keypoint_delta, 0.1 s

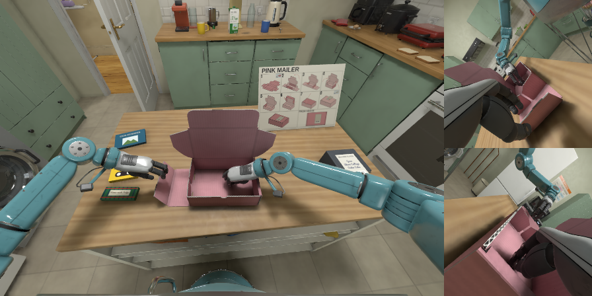R 34 562 312, -27 95 17, -96 -27 -2, 0, tips 12 49 121, 21 48 125, 2 50 125. L -229 494 304, 25 95 18, -97 26 -2, 31, tips 15 -24 124, 21 -70 125, 4 -70 125. Base. Head 0 49. Camera 1378, 0 75 66, 100 0 0

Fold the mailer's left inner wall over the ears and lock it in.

R501507499503500500503501500t507525486i499480490m503490494 L502511502514497500491502498t500494499i500504499m500503499 B500500500
